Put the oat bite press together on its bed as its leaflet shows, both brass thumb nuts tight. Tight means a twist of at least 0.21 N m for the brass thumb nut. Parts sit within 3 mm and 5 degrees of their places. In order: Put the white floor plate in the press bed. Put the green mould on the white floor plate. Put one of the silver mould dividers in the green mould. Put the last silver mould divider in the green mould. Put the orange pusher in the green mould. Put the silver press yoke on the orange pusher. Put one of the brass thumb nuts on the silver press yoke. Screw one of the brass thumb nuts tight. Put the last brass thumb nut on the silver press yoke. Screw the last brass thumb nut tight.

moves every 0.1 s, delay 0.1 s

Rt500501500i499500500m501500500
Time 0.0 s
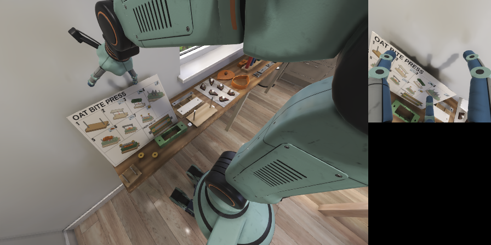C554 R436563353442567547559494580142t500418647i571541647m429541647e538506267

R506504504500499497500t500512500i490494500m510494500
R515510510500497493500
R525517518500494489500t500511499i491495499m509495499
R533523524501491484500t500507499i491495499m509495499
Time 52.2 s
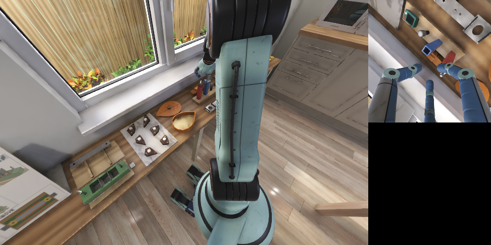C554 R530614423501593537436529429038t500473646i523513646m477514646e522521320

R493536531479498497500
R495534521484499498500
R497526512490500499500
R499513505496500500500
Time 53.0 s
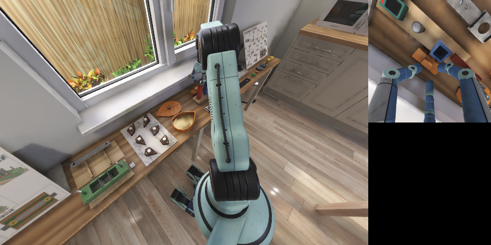C554 R527629432504599511438511422038t500473646i523513646m477514647e523540343

hold
R499507503
R498514506
R498518507
R499518506
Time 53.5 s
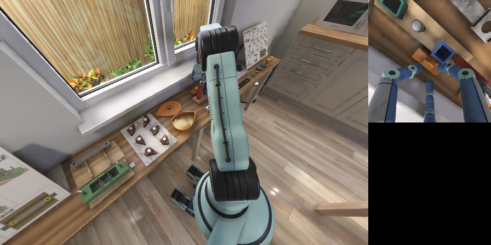C554 R527633434504599511438511422038t500473646i523513646m477514647e523543345

R499519506500499501500
R498518507
R499517507501500500500
R499516505
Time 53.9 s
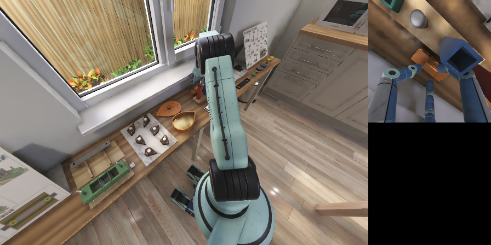C554 R526641437503599511438510422038t500473646i523513646m477514647e523548349

R499515504
R500513504
R500507503
R500502501
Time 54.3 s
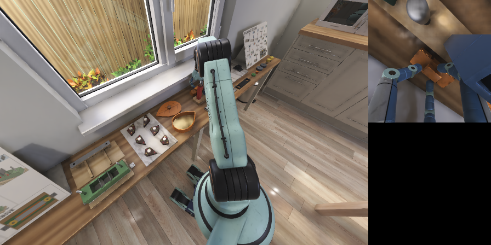C554 R526647439503599511438511422038t500473646i523513646m477514647e523552351

hold
hold
Rt500505500i495497500m505497500
Rt500511500i490494500m510494500
Rt500511500i490494500m510494500
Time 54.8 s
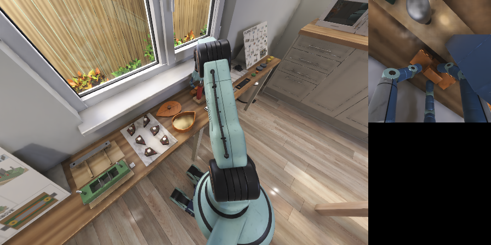C554 R526647439503599511438511422033t500476646i521512646m479513647e523552351

Rt500501499i498499499m502499499
Rt500501497i495498496m505498496
Rt500506495i490495493m510495493
Rt500508496i488493493m513493493
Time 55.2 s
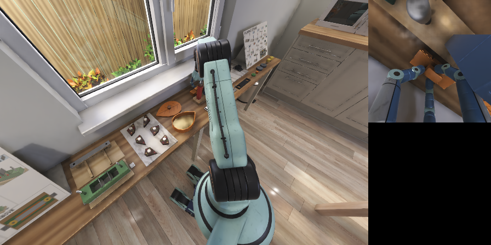C554 R526647439503599511438511422024t500480645i518510646m482510646e523552351

Rm511494494
Ri489495495m511495495
Rt500506498i488495495
hold
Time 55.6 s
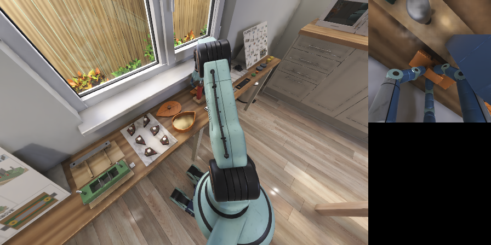C554 R526647439503599511438511422021t500482644i517509645m484509645e523552351

hold
R499498499
R499495498
R499492496
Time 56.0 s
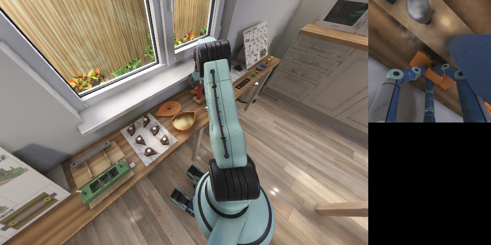C554 R526647438503599511438511422021t500482645i517509646m484509645e523551350

R499489495
R500487494
R501486494
R502483496
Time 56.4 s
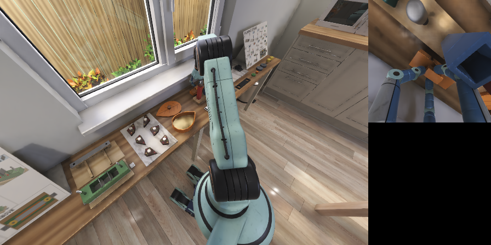C554 R526642436503599512438511422021t500482645i517509646m484509645e522547348

R503482497
R502478498
R500475499
R499471501i487495494m510497496
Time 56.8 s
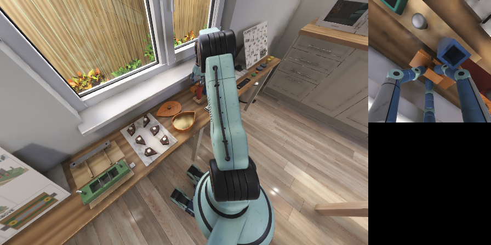C554 R526633435503599512438511422021t500482645i517509646m484509645e523543345

R498467501
R496464500
R495461498
R495461496
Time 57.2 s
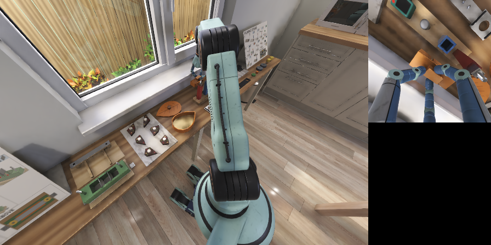C554 R525618435503599512438511422021t500483645i517509646m483509645e523539342

R494463495m511497496
R493469494
R494477494
R496487496m511496495
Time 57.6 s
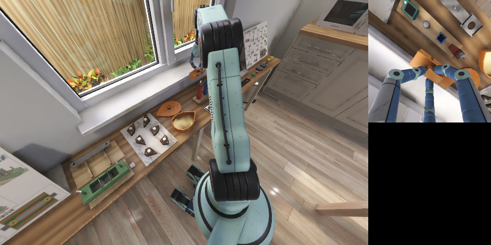C554 R523604433503599512438511422021t500483645i517509646m484509646e522536339

R497493498
hold
hold
Rm511497495
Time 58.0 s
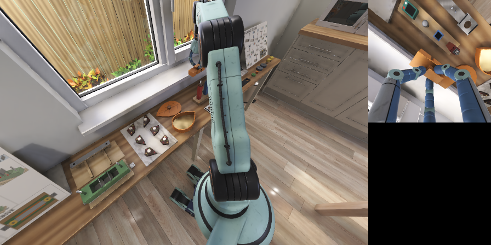C554 R522601432503599511438511422021t500483645i517509646m484509645e522535338

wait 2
B500501500
B501504500
R500499500 B502507500
B502509500
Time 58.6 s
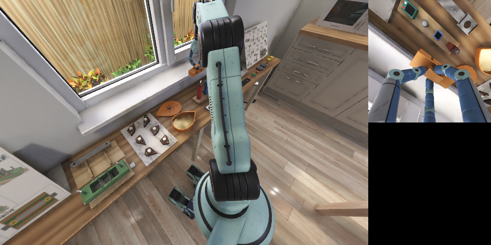C554 R522601432503599511438511422021t500483645i517509646m484509645e521535338

B502511500
B503514500
Ri487495493 B503516500
B504519500
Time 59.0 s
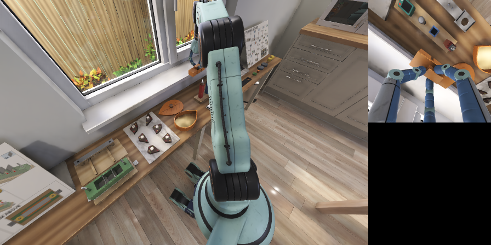C554 R522601432503599511438511422021t500483645i517509646m484509645e521535337

B505521500
B505523500
B505525499
B505527499
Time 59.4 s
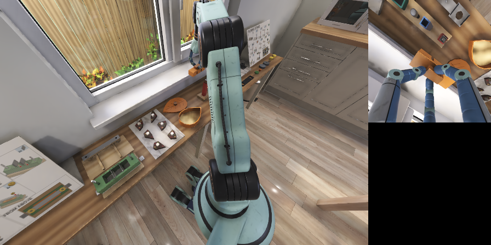C554 R522601432503599511438511422021t500483644i517509645m484509645e521535337

B506529500
B507531500
Rm512497495 B507532500
Ri486495493 B507533500
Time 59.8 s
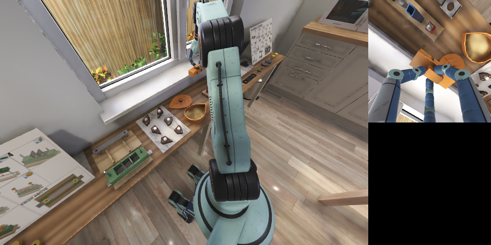C554 R522601432503599511438511422021t500483644i517509645m484509645e521535337

B507535500
B508537500
Rt500504498 B508537500
B508538499
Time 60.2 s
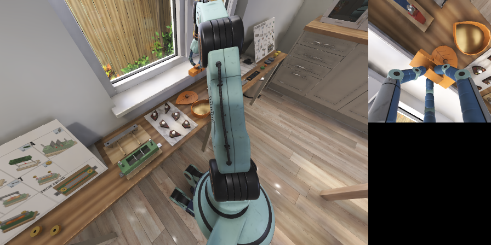C554 R522601432503599511438511422021t500483644i517510645m484510645e521535337

B508539499
B508539500
B508539500
B508540500
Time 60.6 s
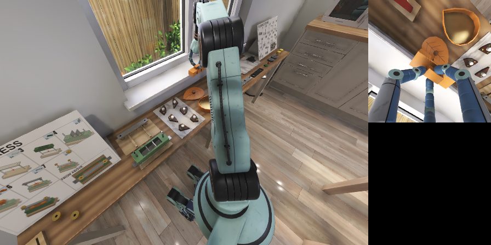C554 R522601432503599511438511422021t500483644i517510645m484509645e521535337

B509540500
B509540500
B508539499
B508538499
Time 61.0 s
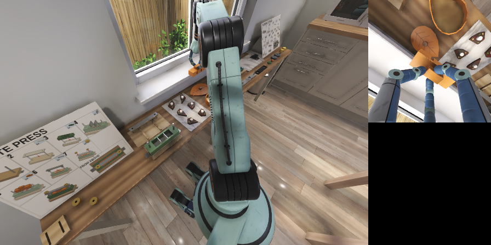C554 R522601432503599511438511422021t500483644i517510645m484509645e521535337

B508538500
B508538500
B508536500
B507535500
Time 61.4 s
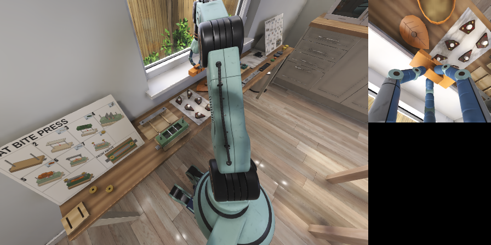C554 R522601432503599511438511422021t500483644i517510645m484509645e521535337

B507534500
B507532499
Ri485494493 B507531499
B506529500
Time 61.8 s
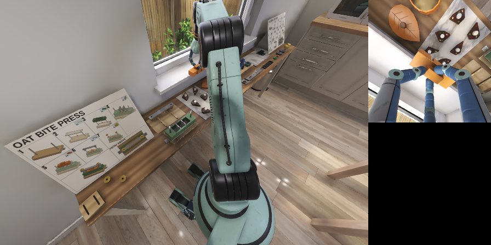C554 R522601432503599511438511422021t500483644i517510645m484509645e521535337

B505528500
Ri485495493 B505525500
B505523500
B505521500
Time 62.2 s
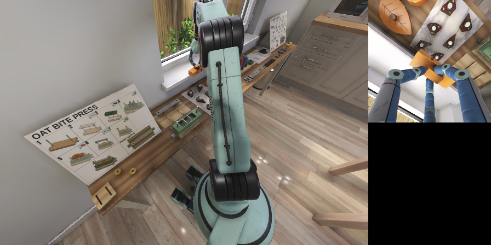C554 R522601433503599512438511422021t500483644i517510645m484509645e521535338

Rt501504499 B504519500
Rt501504499 B503516500
Rt501504499 B503514500
Rt501504498 B503512500
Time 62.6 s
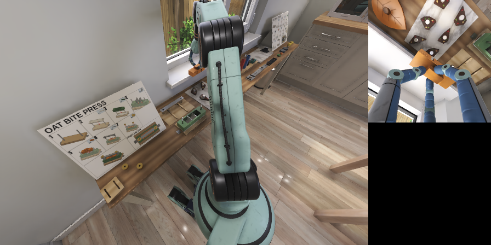C554 R522601432503599511438511422021t500483645i517510645m484509645e522535338

Rt501504498 B502509500
Rt501504498m512498495 B501506500
Rt501504498 B501504500
Rt501504498
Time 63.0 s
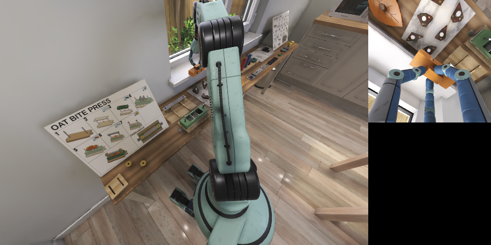C554 R522601432503599511438511422021t500483645i517510645m484510645e522535338

Rt501504498i486495493
hold
Rt501503499
Rt501503499
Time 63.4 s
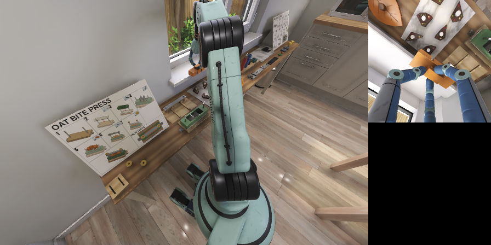C554 R522601432503599511438511422021t500483644i517510645m484510645e522535338

Rt501503499
Rt501504498
Rt501504498i485495493
Rt501504498
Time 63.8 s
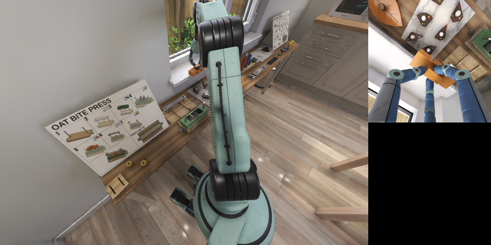C554 R522601432503599511438511422021t500483645i517510645m484510645e522535338

Rt501503499
R500500497t501503499
R499502486500501500500t501503499
R498505473t501504498
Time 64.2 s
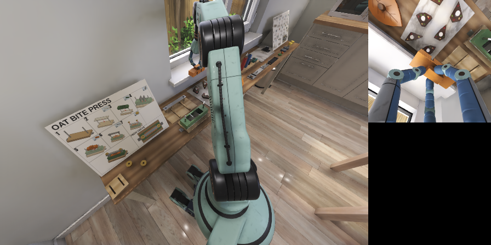C554 R522601430503599511438511422021t500483645i517510645m484510645e522533335

R497507459499502500500t501504498m511497495
R497508451499503499500t501504498
R497510447499504499500t501503499
R497510446498504499500t501503499
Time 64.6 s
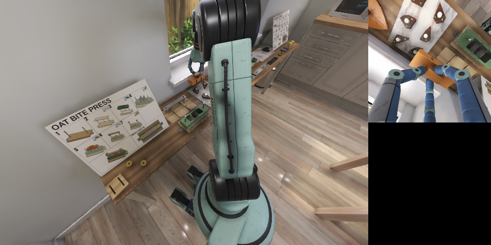C554 R520605410504599511435511425021t500483645i517510645m484510645e519520319

R497510447498504499500t501503499
R497511447498504499500t501504499
R497515448498503499500t501504499
R496520451498503500500t501504498
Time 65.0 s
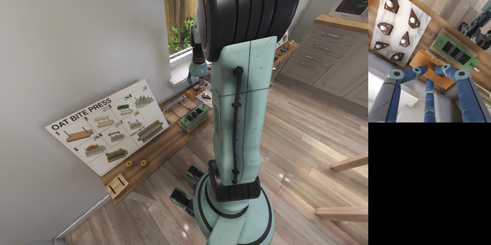C554 R519611387506599509431511429021t500483645i517510645m484510645e518513302

R497528457498504500500t501504498
R498534466498503499500t501503498
R499533480498502499500t501503499
R499527492t501503499
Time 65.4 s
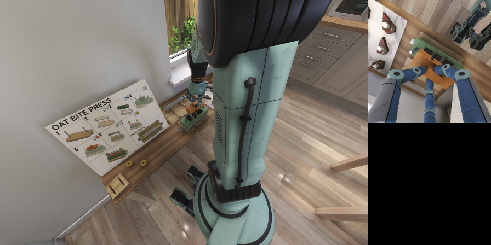C554 R518625372508599507428510432021t500483645i517510645m484510645e518511297

R500515498t501503499
Rt501504498
Rt501504498
Rt501504498
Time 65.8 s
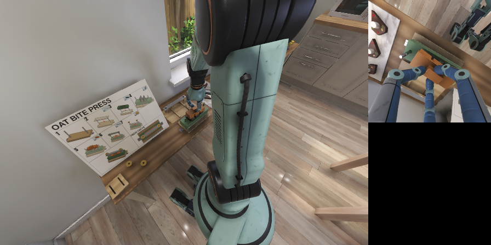C554 R518629371508600506427510432021t500483645i517510645m484510645e518512299

Rt501503499
Rt501503499
Rt501503499
Rt501504498
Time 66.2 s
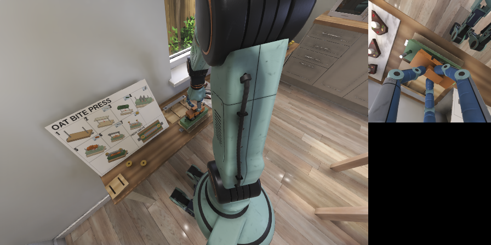C554 R518628371508600506427510432021t500483645i517510645m484510645e518512299

Rt501504498
R499501500500499501500t501504498
R499503500501497501500t501503499
R500503501501497501500t501503499
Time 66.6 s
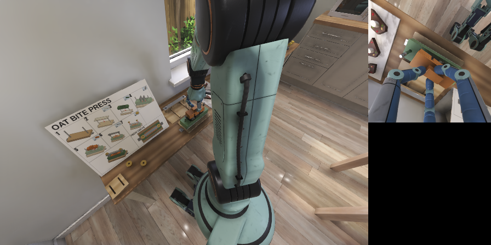C554 R518629371507600507429510430021t500483645i517510645m484510645e518512299

R500503500501497501500t501503499
R500503500501496501500t501503498
R500502500501496500500t501504498
R500502500500497500500t501503498
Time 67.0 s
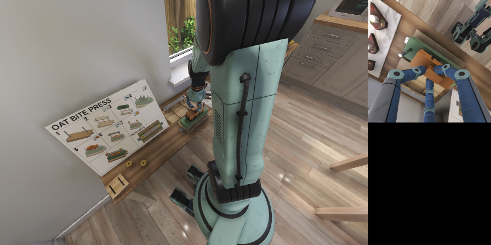C554 R518630371505599509433510427021t500483644i517510645m484510645e518512299

R499503500500497501500t501503499
R499504501501497501500t501503499i485496493
R500504501501498501500t501503499
R500505500t501503499
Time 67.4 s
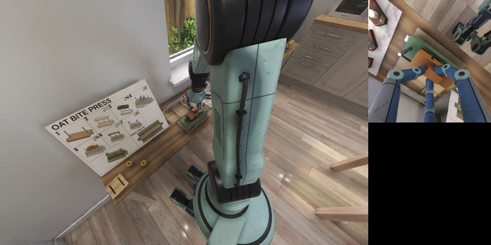C554 R517632372504599510435510424021t500483645i517510645m484510645e518512300

R500505500t501503499
R500505500t501503499
R500505499t501503498
R500505499t501503498
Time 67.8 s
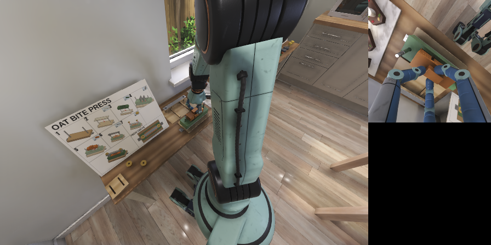C554 R518635371503599510435510424021t500483645i517510645m484510645e517513301

R500505500t501503499
R500505500t501503499i485495493m512498495
R500505500t501503499
R500504500t501503499
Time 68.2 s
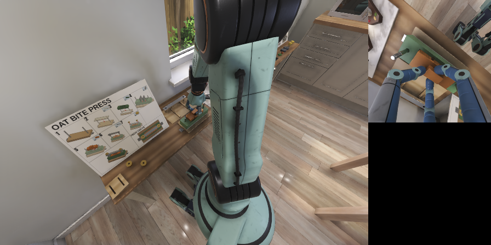C554 R518637371503599510435509424021t500483645i517510645m484510645e517513303

R500504500t501503499
Rt501503499
Rt501503499
Rt501503499i485496493
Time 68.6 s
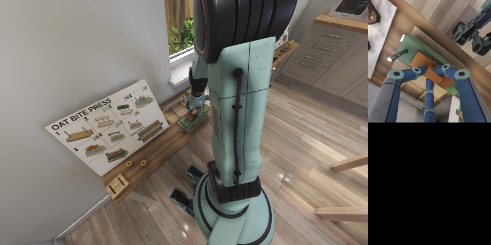C554 R518638371503599510435509424021t500483645i517510645m484510645e517514304

Rt501503499
R500500500t501502499i489497496m508498497
Rt500501500i497499499m502499499
R500499500t500499500i501501500m499501500
Rt500496500i503502500m497502500
R499496501t500494500i504503500m496503500
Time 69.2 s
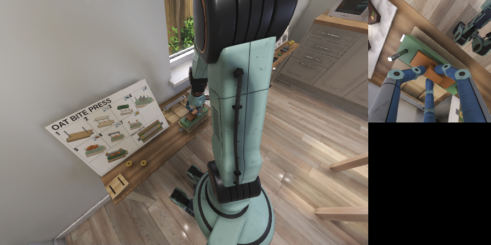C554 R518638371503599510435509424025t500481645i519511646m482511646e517514304

R497488502500503500500t500489501i510506500m490506500
R494482505501509502500t500490502i508505501m492505501
R486486512502519505500t500493501i505503501
R479494517503528507500
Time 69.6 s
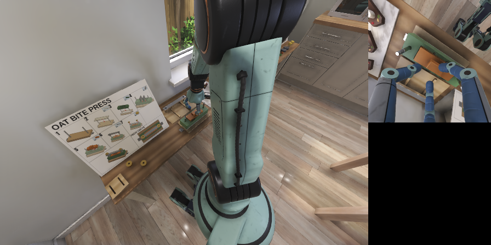C554 R514632374502599511424508435046t500470647i527516646m473516646e517513302

R476498519503532508500t500498500i501500500
R478499519503533508500
R479501518503533509500
R480503517501533509500
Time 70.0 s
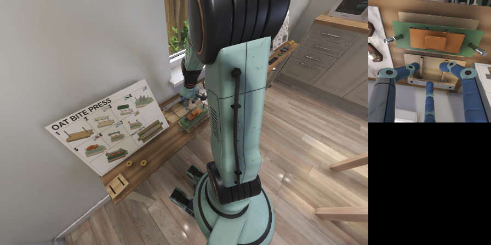C554 R504632383497599516402500479048t500468646i528516646m473516647e515515306

R481503517499533508500
R480504517497533508500
R480507517496533508500
R481509518495533507500
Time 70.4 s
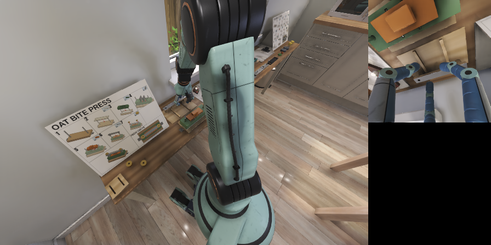C554 R496634390493599514405489530048t500468646i528516646m473516647e512519313

R481513518494532506500
R481516518494530506500
R484516516496523504500
R489514512497515503500
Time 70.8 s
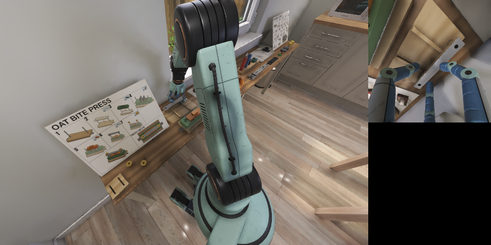C554 R488640397492599509427488568048t500468646i528516646m473516647e509526323

R494509505499507502500
R499503501
hold
hold
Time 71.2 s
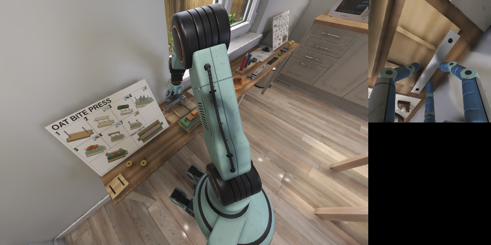C554 R486642399490599509432487572048t500468646i528516646m473516647e508528325

R500500500
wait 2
R497506503
R494512507
R494514507
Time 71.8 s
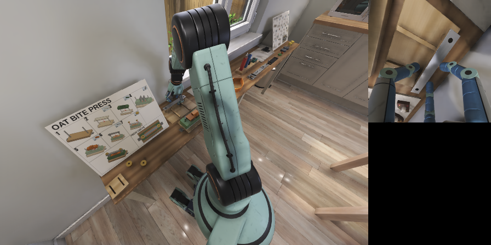C554 R485644400490599509432487572048t500468646i528516646m473516647e507530328

R496513504
R498508502
hold
hold
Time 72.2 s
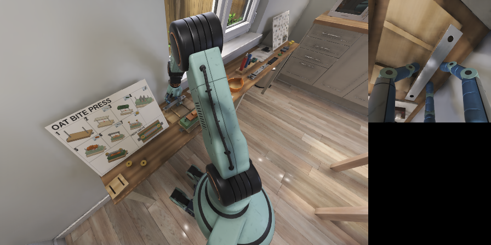C554 R484649402490599509432487572048t500468646i528516646m473516647e506532330

hold
Rt500512500i490494500m510494500
hold
Rt500512500i490494500m511493500
Rt500502499i498499499m502498499
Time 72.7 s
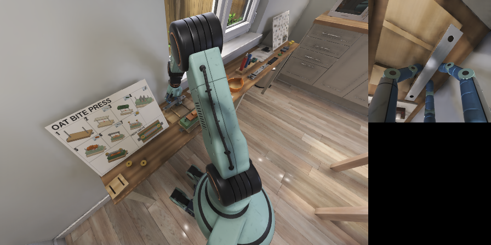C554 R484649402490599509432487572034t500475648i521513647m479513647e506532330

R500501500t500506497i494495496m506495496
Rt500511495i490492494m511492493
Rt500513495i488491494m512491493
Ri490492495
